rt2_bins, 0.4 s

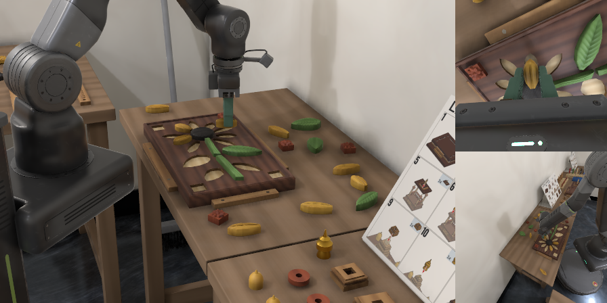R 420 -209 69, -1 0 -100, -85 -53 1, 24. Camera -822 -928 679, 78 45 -44, 50 -86 0

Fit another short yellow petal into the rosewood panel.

0 128 128 121 128 128 128 213
